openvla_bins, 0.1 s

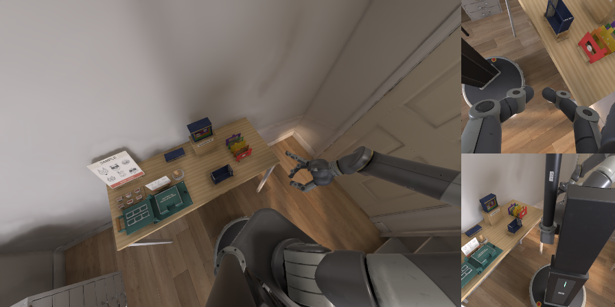R 302 123 736, -58 35 74, 1 -90 43, 12, tips 0 -19 176, 30 125 157, 0 17 178, -30 125 157. Base. Head 40 61. Camera 938, 0 -48 -87

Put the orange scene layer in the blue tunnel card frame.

128 128 128 128 128 128 21 128 128 128 128 128 128 128 128 128 128 128 128 132 128 130 128 128
